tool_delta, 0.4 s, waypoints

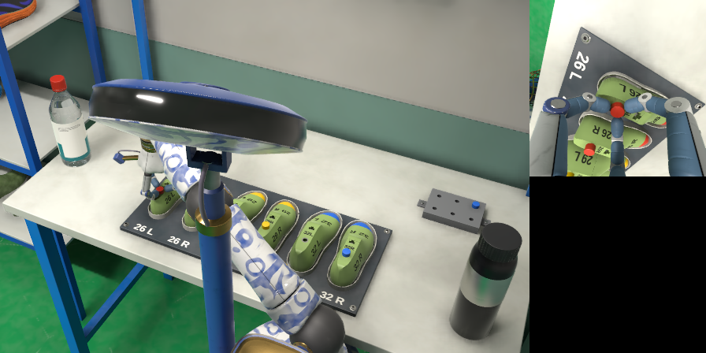R -266 1080 1196, 0 100 -1, 43 1 90, 23, tips 0 -20 131, 17 9 131, -17 9 132. Base. Camera 1156, 0 65 76, 100 -1 0

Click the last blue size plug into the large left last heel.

R374560481498499500507t500498501i504502501m497502501 B500500500
